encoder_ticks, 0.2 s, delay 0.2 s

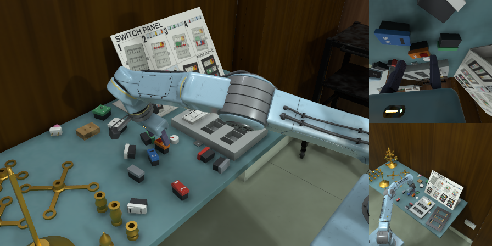R joints -42 69 -49 52 -2 93 72, 681 220 877, -2 -35 -94, 100 -2 -1, 53. Torso joints 483. Camera 52 750 1475, 57 -60 -57, -73 -69 0
1570,2830,1493,2644,2022,3106,2873,53,483

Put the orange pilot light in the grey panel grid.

1564,2854,1487,2652,2015,3088,2885,48,483
